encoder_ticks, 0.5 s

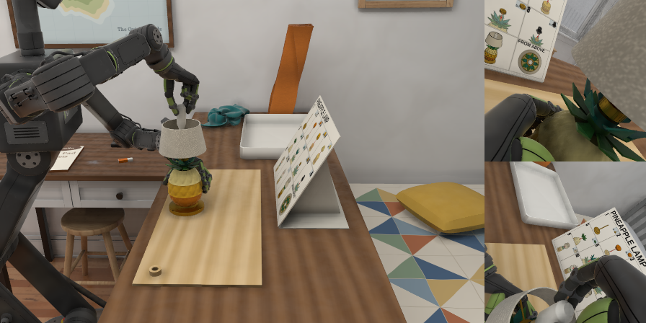R joints 116 56 -94 121 -85 64 -150, 424 -105 306, 0 1 -100, 77 63 0, 18, tips 14 31 124, 24 65 125, 6 63 125, -10 43 56, -22 42 51. L joints 30 21 -56 101 54 -28 59, 424 -108 89, -24 -91 -34, -97 25 0, 96, tips 15 10 124, 21 -106 124, 4 -102 125, -13 -101 122, -28 -98 106. Torso joints 464. Base. Camera 458 -1341 650, 10 92 -38, 99 -11 -1
3369,2684,984,3422,1081,2771,339,18,14,31,124,24,65,125,6,63,125,-10,43,56,-22,42,51,2387,2284,1413,3197,2663,1724,2717,96,15,10,124,21,-106,124,4,-102,125,-13,-101,122,-28,-98,106,464,0,0,2048

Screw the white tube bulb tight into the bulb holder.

3366,2696,983,3430,1075,2766,337,4,15,42,121,23,58,123,6,59,123,-11,43,56,-21,41,51,2386,2284,1412,3197,2664,1724,2717,84,15,-4,127,20,-97,127,4,-96,125,-12,-99,122,-28,-98,105,464,0,0,2048
